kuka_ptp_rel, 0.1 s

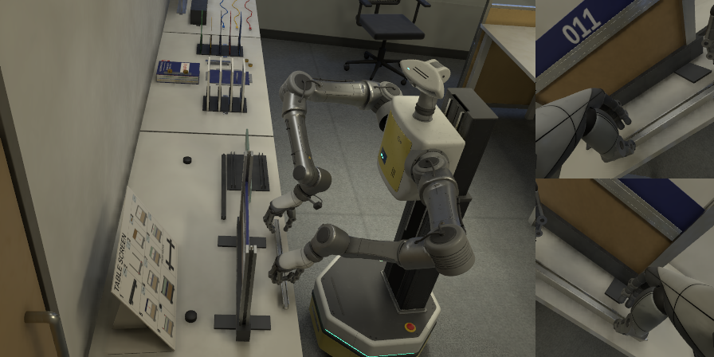R joints 105 15 -99 94 -116 72 -65, 535 131 58, 0 3 -100, 100 -8 0, 29, tips 15 28 135, 26 73 135, 7 73 135, -11 43 71. L joints 68 92 -98 130 30 -39 82, 555 363 59, 0 -4 -100, -100 9 0, 28, tips 15 -28 134, 26 -73 135, 7 -73 135, -11 -43 71. Torso joints 606. Base. Camera 894 1442 1317, -17 -77 -61, -98 15 9

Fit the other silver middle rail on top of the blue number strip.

R: PTP_REL {A1 -0.18, A2 -0.12, A3 -0.05, A4 -0.31, A5 0.05, A6 -0.06, A7 -0.08}
R: GRIP(28.4)
L: PTP_REL {A1 -0.37, A2 -0.17, A3 0.07, A4 -0.11, A5 -0.45, A6 0.02, A7 0.29}
L: GRIP(27.9)
